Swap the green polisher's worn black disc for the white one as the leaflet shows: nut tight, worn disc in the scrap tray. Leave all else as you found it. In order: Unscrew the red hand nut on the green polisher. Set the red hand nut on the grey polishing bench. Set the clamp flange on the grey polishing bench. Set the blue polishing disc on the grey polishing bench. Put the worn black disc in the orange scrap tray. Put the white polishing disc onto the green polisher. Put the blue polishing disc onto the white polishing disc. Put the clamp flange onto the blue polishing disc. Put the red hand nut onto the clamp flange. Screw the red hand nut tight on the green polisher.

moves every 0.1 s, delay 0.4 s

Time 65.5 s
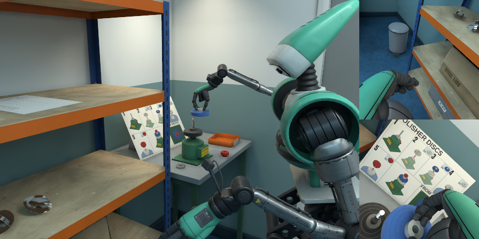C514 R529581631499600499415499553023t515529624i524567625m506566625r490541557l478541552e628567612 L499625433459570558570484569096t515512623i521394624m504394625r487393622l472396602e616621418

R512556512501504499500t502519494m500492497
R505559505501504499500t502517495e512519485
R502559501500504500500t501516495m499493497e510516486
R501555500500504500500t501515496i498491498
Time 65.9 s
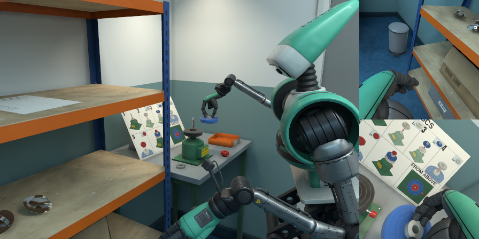C514 R542595645499600499418500558023t515528624i524567625m506566625r490542556l478542551e634583606 L499625432459570558570484569096t515512623i521394624m504394625r487393622l472396602e616621418

R501548499t501514496i498492498
R500537499501502500500m500494498
R500526499t501512497i499493498m500495499
R499512500t500505499i500497499m500498499
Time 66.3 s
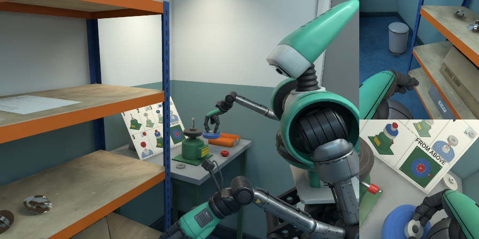C514 R545618648500600499422501562023t515529624i524567625m506566625r490543556l478542551e638592600 L499625432459570558570484569096t515512623i521394624m504394625r487393622l472396602e616621418

Rt500499500i501500500m500500499
Ri500502500m500501500
Rt500499500i500502500m500502500
Rt500498500i500503500m500503500
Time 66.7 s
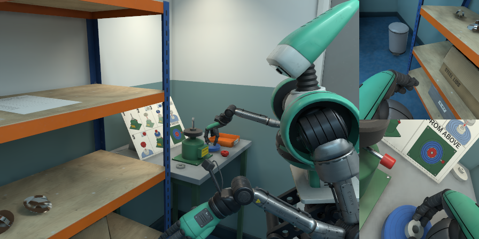C514 R545634648500600500423500564023t515529624i523567625m506566625r490543556l478542551e639596596 L499625432459570558570484569096t515512623i521394624m504394625r487393622l472396602e616621418

Rt500495500i500504500m500505500
Rt500491500i500506500m500507501r500499502l500499501
Rt500493500i500505500m500506501r500498506l501498505
R500498500r500498504l500498504
R500488500r500498506l501499506
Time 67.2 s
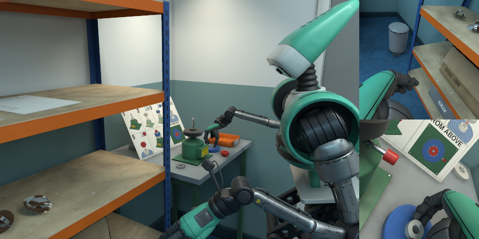C514 R545635648500600500423500564028t515526624i524570625m506568624r490543556l478542551e639597596 L499625432459570558570484569096t515512623i521394624m504394625r487393622l472396602e616621418

R500475500r500499505
R499460498504499504500m501501500l501500504
R498450495508497508500r500500502
R498447493512496511500r500500501
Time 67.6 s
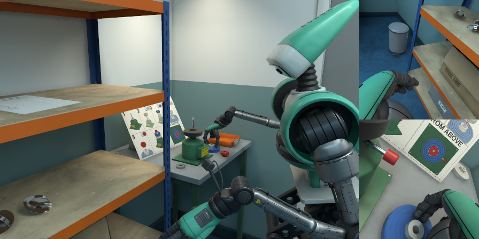C514 R545635648500600500423500564043t515518624i524576625m506575625r490541560l478540555e639597596 L499625432459570558570484569096t515512623i521394624m504394625r487393622l472396602e616621418

R497448492514497512500
R496448492515497512500
R495446491515497512500e506503495
R493445489511496509500
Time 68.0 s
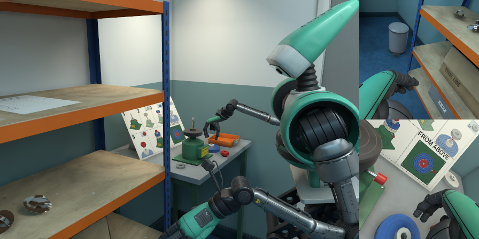C514 R544621647495600505423493563044t515518624i524576625m506576625r490540565l479539559e641596596 L499625432459570558570484569096t515512623i521394624m504394625r487393622l472396602e616621418

R489445486506496504500
R480449480500496498500
R472457473495496493500
R466473468490496489500
